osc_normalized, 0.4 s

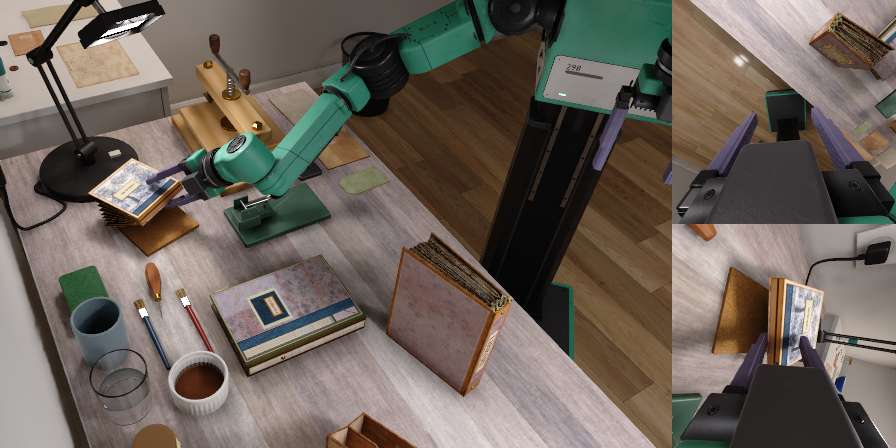R 357 -762 829, -4 -79 -61, -16 -59 79, 46. L 419 -12 1140, 0 0 -100, 0 -100 0, 80. Camera 1164 -263 1657, -70 -14 -70, -25 97 6

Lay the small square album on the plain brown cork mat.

[-0.003, 0.002, -0.001, -0.002, 0.006, 0.001, -0.99, 0.002, -0.002, -0.001, 0.000, 0.000, 0.000, -1.00]
